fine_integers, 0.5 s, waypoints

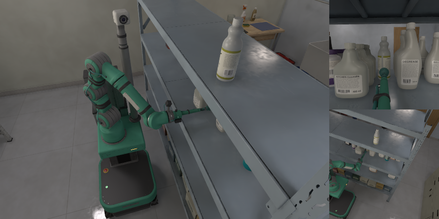R 307 545 75, -2 100 0, 99 2 16, 40. Camera 997 117 776, -71 19 -67, 26 96 -1
30694,54523,7517,-11128,-13354,-13132,4000

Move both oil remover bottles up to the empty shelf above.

30483,62605,7441,-11126,-13359,-13127,0
